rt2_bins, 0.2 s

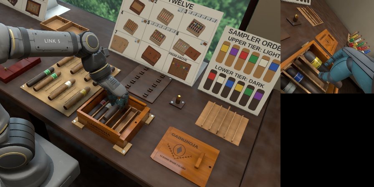R 337 -128 78, -1 0 -100, -1 -100 0, 8, tips 13 24 104, 13 52 106, 6 37 53. Base. Camera -89 -425 656, 63 33 -71, 53 -85 8

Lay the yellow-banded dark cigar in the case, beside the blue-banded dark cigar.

0 127 128 111 128 128 128 255 128 128 128 128 128 128 128 128 128 128 128 128
